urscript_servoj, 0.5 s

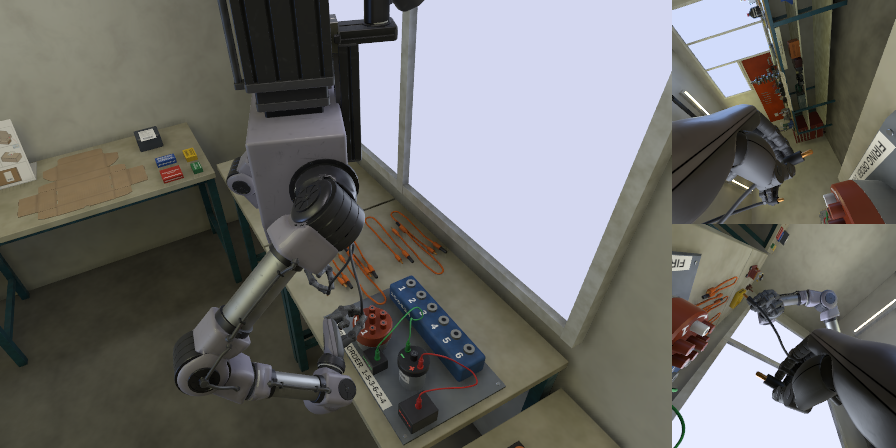R joints -55 19 112 128 -73 147, 99 -91 1064, 83 55 6, -55 81 21, 7, tips 14 35 125, 21 58 125, 5 56 126, -12 43 55, -28 40 51. L joints -47 16 89 -92 92 -30, 27 96 978, 37 -86 -34, 89 44 -15, 8, tips 14 -35 124, 21 -58 126, 5 -58 125, -12 -43 56, -28 -41 51. Torso joints 758. Base. Camera 30 -827 1983, 3 77 -64, 99 -9 -6
servoj([-0.9588, 0.3294, 1.9504, 2.2367, -1.2790, 2.5687]) # right
rq_move(236) # right
set_thumb([0.014, 0.035, 0.125]) # right
set_index([0.021, 0.058, 0.125]) # right
set_middle([0.005, 0.056, 0.126]) # right
set_ring([-0.012, 0.043, 0.055]) # right
set_little([-0.028, 0.040, 0.051]) # right
servoj([-0.8166, 0.2760, 1.5586, -1.6007, 1.5976, -0.5189]) # left
rq_move(233) # left
set_thumb([0.014, -0.035, 0.124]) # left
set_index([0.021, -0.058, 0.126]) # left
set_middle([0.005, -0.058, 0.125]) # left
set_ring([-0.012, -0.043, 0.056]) # left
set_little([-0.028, -0.041, 0.051]) # left
set_torso([0.758])
set_base([0.000, 0.000, 0.0000])

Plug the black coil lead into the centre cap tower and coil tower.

servoj([-0.9584, 0.3305, 1.9498, 2.2389, -1.2793, 2.5685]) # right
rq_move(255) # right
set_thumb([0.018, 0.059, 0.115]) # right
set_index([0.020, 0.047, 0.121]) # right
set_middle([0.005, 0.043, 0.119]) # right
set_ring([-0.012, 0.042, 0.056]) # right
set_little([-0.027, 0.039, 0.051]) # right
servoj([-0.8156, 0.2755, 1.5582, -1.6012, 1.5984, -0.5187]) # left
rq_move(255) # left
set_thumb([0.017, -0.051, 0.119]) # left
set_index([0.020, -0.046, 0.122]) # left
set_middle([0.005, -0.052, 0.122]) # left
set_ring([-0.012, -0.043, 0.055]) # left
set_base([0.014, -0.008, 0.0365])
